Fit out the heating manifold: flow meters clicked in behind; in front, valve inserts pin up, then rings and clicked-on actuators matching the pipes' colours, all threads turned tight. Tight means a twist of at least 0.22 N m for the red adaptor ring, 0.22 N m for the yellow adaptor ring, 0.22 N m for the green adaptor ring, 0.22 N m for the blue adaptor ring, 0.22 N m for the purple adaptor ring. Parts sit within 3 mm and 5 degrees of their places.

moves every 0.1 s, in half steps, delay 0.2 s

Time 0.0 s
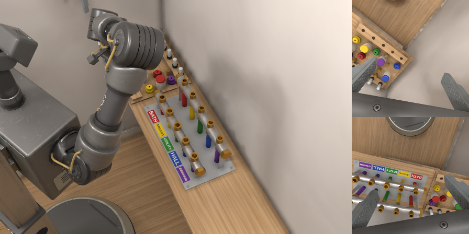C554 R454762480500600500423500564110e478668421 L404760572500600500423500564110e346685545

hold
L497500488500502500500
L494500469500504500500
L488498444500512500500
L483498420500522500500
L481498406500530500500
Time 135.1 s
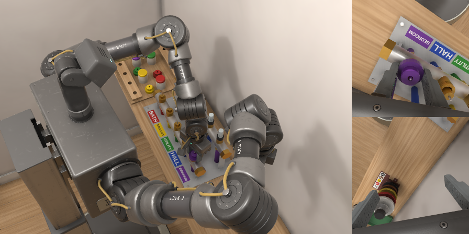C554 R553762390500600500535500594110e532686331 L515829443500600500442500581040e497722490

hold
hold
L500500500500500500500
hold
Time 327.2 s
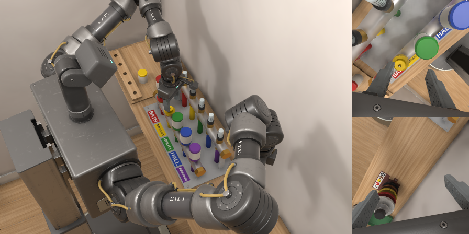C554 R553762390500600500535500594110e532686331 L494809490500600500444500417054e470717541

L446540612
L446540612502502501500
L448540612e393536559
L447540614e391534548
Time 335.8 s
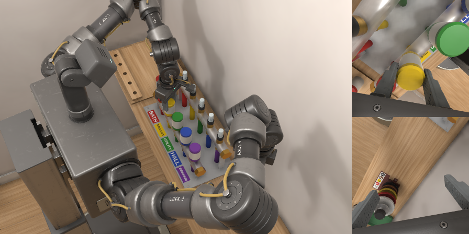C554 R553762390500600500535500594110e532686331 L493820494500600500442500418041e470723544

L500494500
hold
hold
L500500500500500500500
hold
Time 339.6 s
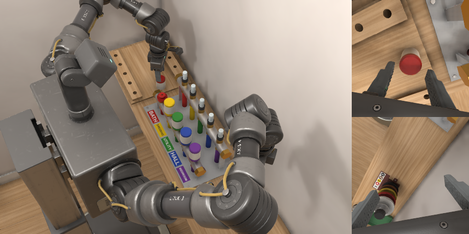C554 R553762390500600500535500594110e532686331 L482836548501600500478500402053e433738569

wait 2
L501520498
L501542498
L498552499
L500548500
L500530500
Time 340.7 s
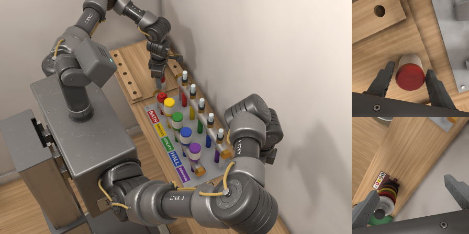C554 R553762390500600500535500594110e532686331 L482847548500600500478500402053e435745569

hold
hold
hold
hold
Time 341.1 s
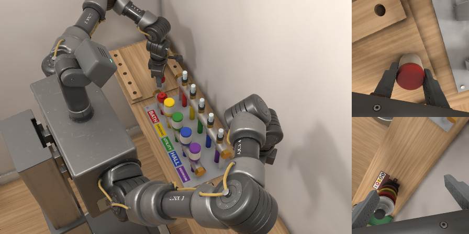C554 R553762390500600500535500594110e532686331 L482846548500600500479500402041e435745569

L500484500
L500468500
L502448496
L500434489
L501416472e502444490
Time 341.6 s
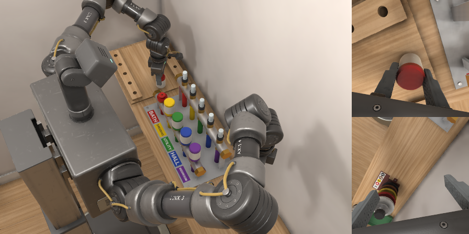C554 R553762391500600500535500594110e532686331 L482842548501600500479500402041e434743569

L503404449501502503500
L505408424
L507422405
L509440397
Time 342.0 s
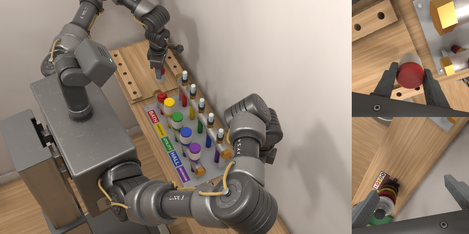C554 R553762391500600500535500594110e532686331 L483827542500600500479500402042e434732568

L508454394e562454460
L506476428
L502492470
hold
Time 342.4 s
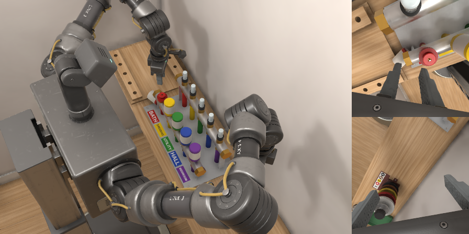C554 R553762390500600500535500594110e532686331 L485813521500600501478501402031e445721561

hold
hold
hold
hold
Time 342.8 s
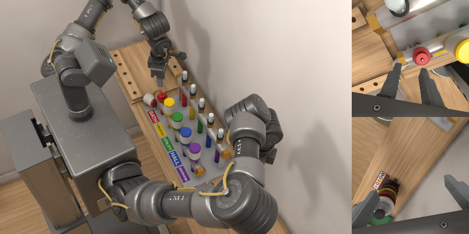C554 R553762391500600500535500594110e532686331 L485812518500600500478500402031e447720559

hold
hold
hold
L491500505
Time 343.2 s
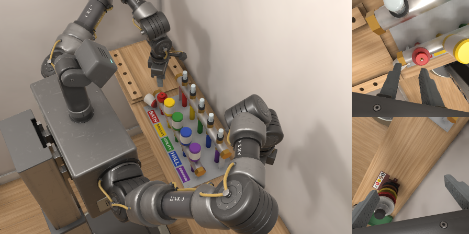C554 R553762390500600500535500594110e532686331 L485812518500600500478500402031e447720559

L485502509499506497526
L476520515497518488500
L469544521492532479500
L461568524486546472500
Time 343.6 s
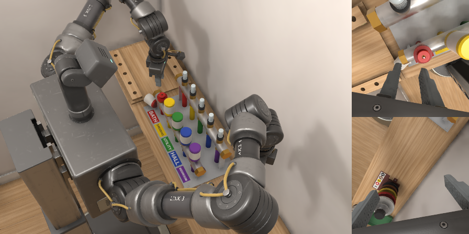C554 R553762390500600500535500594110e532686331 L483812519501600500475500403031e445720560

L458580525482556468500
L463578519483552470500
L475566513486540476500
L487550505491526485500
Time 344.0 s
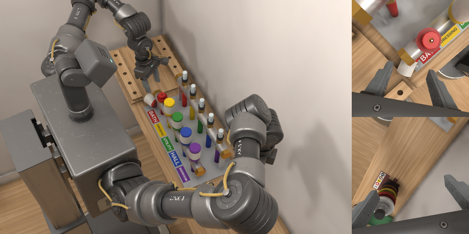C554 R553762390500600500535500594110e532686331 L476825523517598488448499415057e423737571

L495532502
L498518499
L500506500498500499500
hold
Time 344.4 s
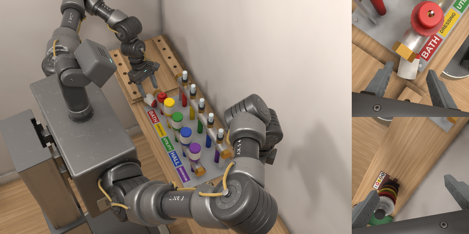C554 R553762390500600500535500594110e532686331 L472836525525594477432500427057e408748574

hold
hold
hold
L500518500e512502499
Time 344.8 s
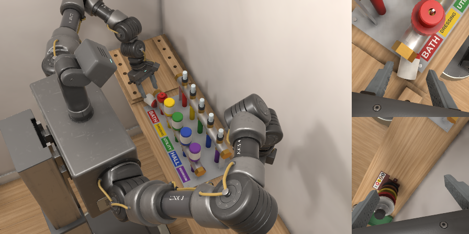C554 R553762390500600500535500594110e532686331 L472837525525594476432500427057e408749574

L498538499
L498552499500498500500
L500554500
L500552500500498500500
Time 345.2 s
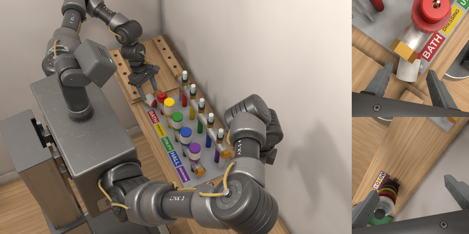C554 R553762390500600500535500594110e532686331 L472841525525594476431500427057e409750574

L500542500
L498526499501498498500
hold
hold
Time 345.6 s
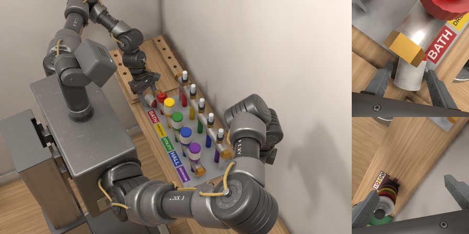C554 R553762390500600500535500594110e532686331 L472852525525594477433500426057e411756573

L500498500500500500474
hold
hold
hold
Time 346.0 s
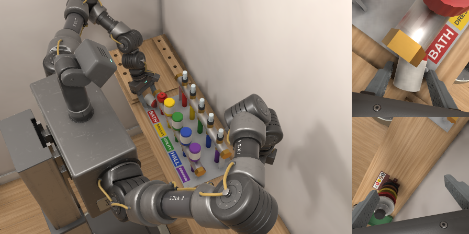C554 R553762390500600500535500594110e532686331 L472852525526594477433500426057e411757573

hold
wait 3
L493490501
L488480503
L481478504
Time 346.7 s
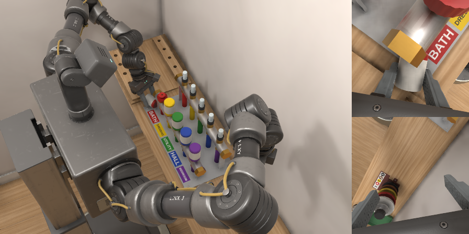C554 R553762390500600500535500594110e532686331 L472852525526594477433500426041e411757573

L477480507
L476480514
L482476521499492502500
L491470529499460502500
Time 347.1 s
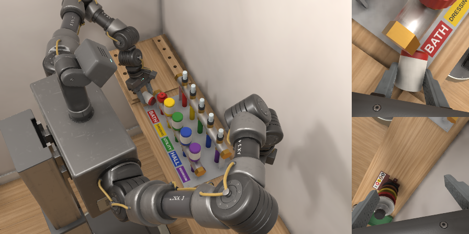C554 R553762390500600500535500594110e532686331 L469849525526594477433500426041e405755574

L498468539502424501500e473480497
L506470544502402501500
L510478546501396503500
L513486545499394502500
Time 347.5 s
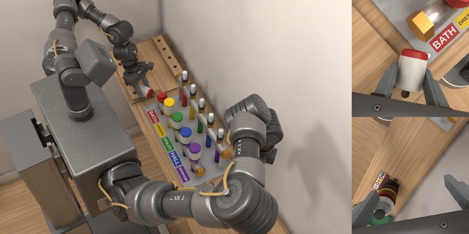C554 R553762391500600500535500594110e532686331 L466843532530594485457500410041e398752573

L515492546499392502500
L516496547501392503500e602472497
L515498546501390503500e616466490
L511506544499392502500e609472485
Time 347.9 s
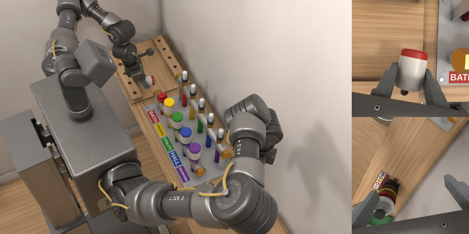C554 R553762390500600500535500594110e532686331 L468839541531595509531499405041e405749574

L507514543499392502500
L504524535499392502500
L499536528499400502500
L497538521500432500500
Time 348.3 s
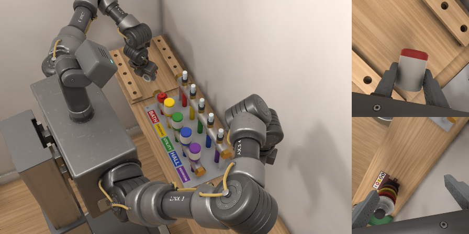C554 R553762390500600500535500594110e532686331 L471840551514595528589500455041e426743572

L496534514500466500500
L497522507
hold
hold
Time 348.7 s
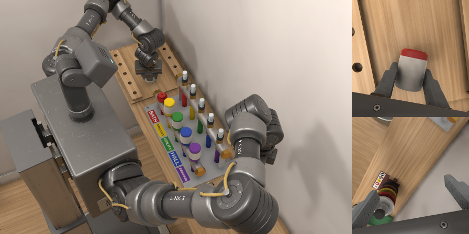C554 R553762390500600500535500594110e532686331 L470848556498595531600501504041e436748569

hold
L500504500504500500500
L500510500507500499500
L500510500
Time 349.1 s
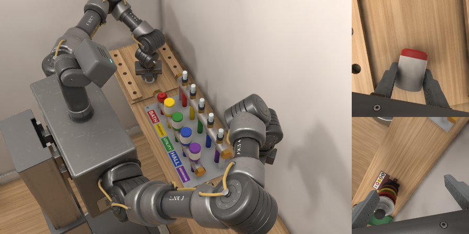C554 R553762390500600500535500594110e532686331 L470849556498595531600500505041e436748569

L500506500
hold
hold
L500500500
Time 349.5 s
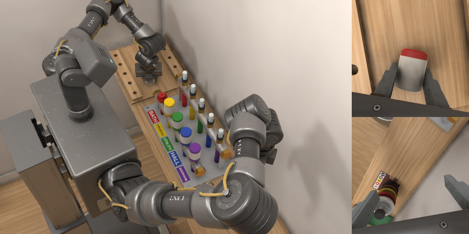C554 R553762390500600500535500594110e532686331 L470851556499594534600500505041e438750569

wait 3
L500502500
hold
L500502500
hold
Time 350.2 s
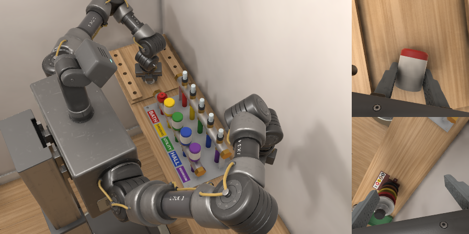C554 R553762390500600500535500594110e532686331 L470851556499594534600500505041e438750569

hold
L500502500500500500516
hold
hold
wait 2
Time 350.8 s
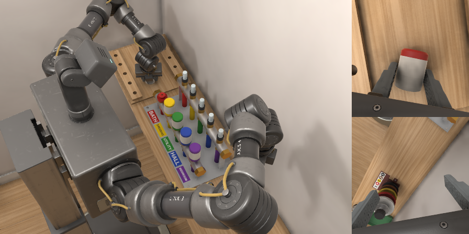C554 R553762390500600500535500594110e532686331 L470851556498594534600500505052e438751568

hold
L499496497476498500500
L499494497450498500500e407486527
L498492499436500496500
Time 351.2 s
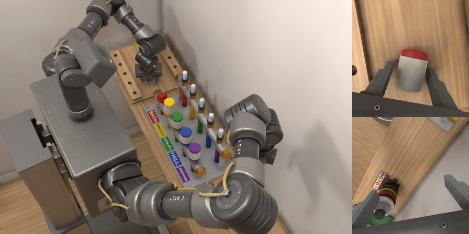C554 R553762390500600500535500594110e532686331 L470852556498595532600500505057e438751568

L499492497434500495500
L499494497436500496500
L503496497436500496500
L504498495436500496500
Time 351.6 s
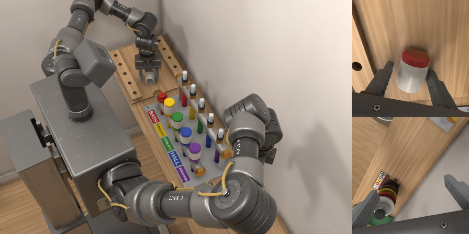C554 R553762391500600500535500594110e532686331 L470850555499600495600501506057e420749573

L500500496436500496500
L499502497438500497500
L499504497444500497500
L502502496464498497500
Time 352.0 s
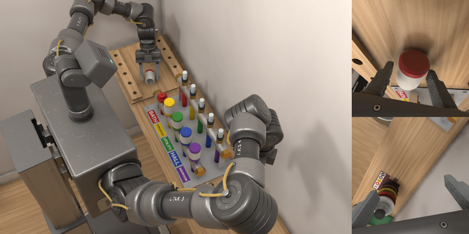C554 R553762390500600500535500594110e532686331 L470850555503584446600500505057e418754573

hold
L499498497497500501500
L498498499
hold
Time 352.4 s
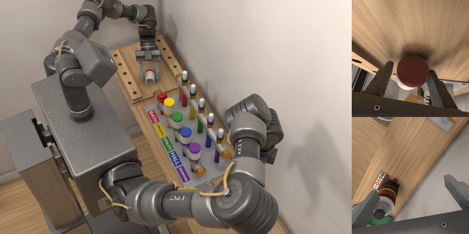C554 R553762391500600500535500594110e532686331 L470850554504570429600500506057e425760572

L500500500500500500474
hold
hold
hold
